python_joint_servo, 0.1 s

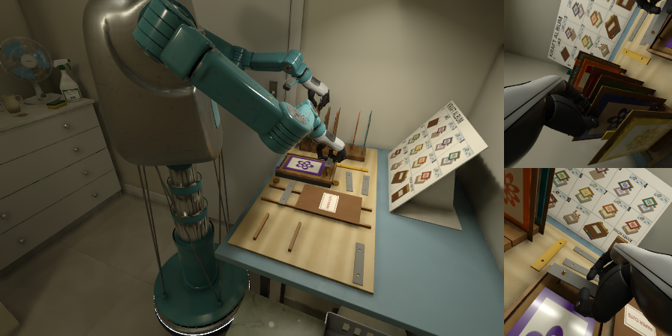R joints 52 17 -77 80 13 -79 108, 532 -87 76, 12 18 -98, 80 -59 -2, 9, tips 17 30 107, 18 62 108, 6 45 63. L joints 60 32 -67 94 28 -66 17, 578 154 204, 27 32 -91, -81 59 -3, 0, tips 15 -40 124, 21 -53 125, 2 -53 125. Torso joints 428. Base. Camera 82 -811 540, 18 83 -52, 98 -21 -1
right.servo_j([0.901, 0.295, -1.347, 1.401, 0.231, -1.380, 1.889])
right.gripper.move(0.009)
right.move_thumb(0.017, 0.030, 0.107)
right.move_index(0.018, 0.062, 0.108)
right.move_middle(0.006, 0.045, 0.063)
left.servo_j([1.049, 0.560, -1.175, 1.648, 0.493, -1.152, 0.300])
left.gripper.move(0.000)
left.move_thumb(0.015, -0.040, 0.124)
left.move_index(0.021, -0.053, 0.125)
left.move_middle(0.002, -0.053, 0.125)
torso.move(0.428)
base.move(0.000, 0.000, 0.000)

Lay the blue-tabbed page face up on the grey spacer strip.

right.servo_j([0.884, 0.310, -1.341, 1.412, 0.213, -1.344, 1.912])
right.gripper.move(0.000)
right.move_thumb(0.017, 0.034, 0.105)
right.move_index(0.019, 0.058, 0.106)
right.move_middle(0.006, 0.045, 0.062)
left.servo_j([1.049, 0.560, -1.175, 1.648, 0.492, -1.155, 0.301])
left.move_thumb(0.022, -0.077, 0.102)
left.move_index(0.019, -0.028, 0.111)
left.move_middle(0.005, -0.040, 0.118)
